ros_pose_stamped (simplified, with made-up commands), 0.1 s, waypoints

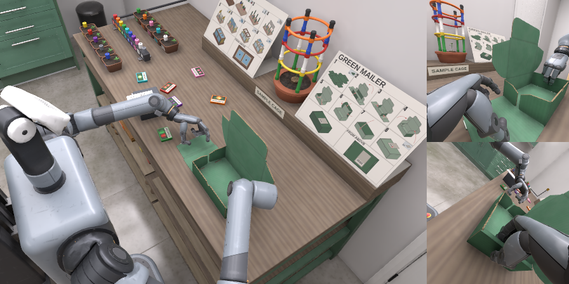R 529 -98 849, 11 -3 -99, 5 100 -2, 10, tips 16 33 124, 25 58 125, 6 59 125, -14 43 57. L 539 216 851, -5 -72 -69, -92 31 -25, 36, tips 17 -13 112, 27 -87 123, 6 -44 75, -13 -40 67. Base. Camera 144 -531 1819, 35 56 -75, 86 -51 2
right_pose: {position: {x: 0.5289, y: -0.0976, z: 0.8491}, orientation: {x: 0.023, y: 0.998, z: -0.013, w: 0.054}}
right_gripper: {position: 0.0097}
right_thumb: {thumb_x: 0.0161, thumb_y: 0.0327, thumb_z: 0.1237}
right_index: {index_x: 0.0245, index_y: 0.0582, index_z: 0.1247}
right_middle: {middle_x: 0.0056, middle_y: 0.0595, middle_z: 0.1251}
right_ring: {ring_x: -0.0136, ring_y: 0.0431, ring_z: 0.0566}
left_pose: {position: {x: 0.5393, y: 0.2159, z: 0.8508}, orientation: {x: 0.495, y: -0.774, z: 0.315, w: 0.237}}
left_gripper: {position: 0.0365}
left_thumb: {thumb_x: 0.0170, thumb_y: -0.0127, thumb_z: 0.1123}
left_index: {index_x: 0.0273, index_y: -0.0874, index_z: 0.1233}
left_middle: {middle_x: 0.0056, middle_y: -0.0440, middle_z: 0.0748}
left_ring: {ring_x: -0.0131, ring_y: -0.0404, ring_z: 0.0666}
base: {forward: 0.0000, left: 0.0000, turn_left: 0.000}

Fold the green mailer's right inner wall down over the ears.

right_pose: {position: {x: 0.5291, y: -0.0977, z: 0.8490}, orientation: {x: 0.021, y: 0.998, z: -0.013, w: 0.054}}
right_gripper: {position: 0.0284}
right_thumb: {thumb_x: 0.0171, thumb_y: 0.0217, thumb_z: 0.1237}
right_index: {index_x: 0.0255, index_y: 0.0702, index_z: 0.1247}
right_middle: {middle_x: 0.0056, middle_y: 0.0705, middle_z: 0.1251}
right_ring: {ring_x: -0.0136, ring_y: 0.0411, ring_z: 0.0626}
left_pose: {position: {x: 0.5393, y: 0.2225, z: 0.8508}, orientation: {x: 0.440, y: -0.825, z: 0.288, w: 0.209}}
left_gripper: {position: 0.0267}
left_thumb: {thumb_x: 0.0170, thumb_y: -0.0157, thumb_z: 0.1082}
left_index: {index_x: 0.0263, index_y: -0.0764, index_z: 0.1093}
left_middle: {middle_x: 0.0056, middle_y: -0.0439, middle_z: 0.0747}
left_ring: {ring_x: -0.0132, ring_y: -0.0398, ring_z: 0.0671}
